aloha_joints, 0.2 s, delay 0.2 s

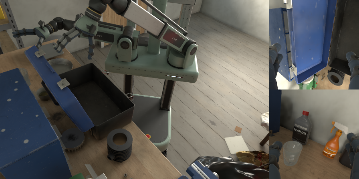R joints 90 96 10 83 -65 -11, 267 -705 1079, 90 -43 -7, -39 -86 33, 126, tips 0 -75 146, 12 74 147, -12 74 147. L joints -45 126 241 0 -91 0, 529 -307 1238, 41 -40 -82, -58 58 -57, 126, tips 0 75 145, 12 -74 147, -12 -74 147. Torso joints 544. Camera 1190 -8 1708, -72 -6 -69, -13 99 6
[-0.783, 2.194, 0.241, -0.003, -1.589, 0.003, 1.00, 0.000, 0.075, 0.145, 0.012, -0.074, 0.147, -0.012, -0.074, 0.147, 1.576, 1.672, 0.010, 1.447, -1.137, -0.191, 1.00, 0.000, -0.075, 0.146, 0.012, 0.074, 0.147, -0.012, 0.074, 0.147, 0.544]

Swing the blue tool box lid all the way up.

[-0.783, 2.232, 0.232, -0.002, -1.696, 0.003, 1.00, 0.000, 0.075, 0.145, 0.012, -0.074, 0.147, -0.012, -0.074, 0.147, 1.576, 1.672, 0.010, 1.446, -1.137, -0.190, 1.00, 0.000, -0.075, 0.146, 0.012, 0.074, 0.147, -0.012, 0.074, 0.147, 0.544]
